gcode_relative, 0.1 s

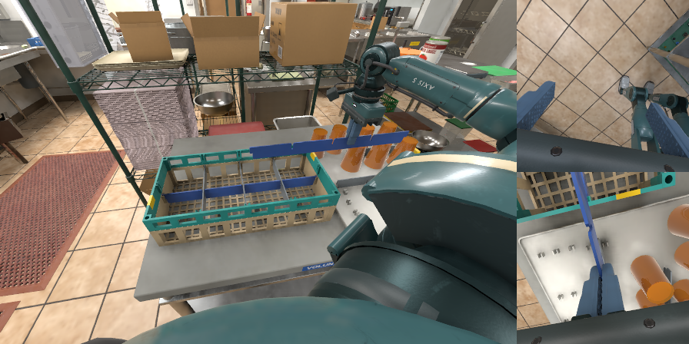R 300 -575 201, 0 -1 -100, 87 -49 1, 2. L 375 433 257, 0 0 -100, 0 -100 0, 110. Base. Head -40 42. Camera 94 -53 516, 57 -48 -67, -64 -77 0

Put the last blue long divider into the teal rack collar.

T1 G91 G1 X12.3 Y21.2 Z-0.7 A0.0 B0.0 C0.0 S0.0
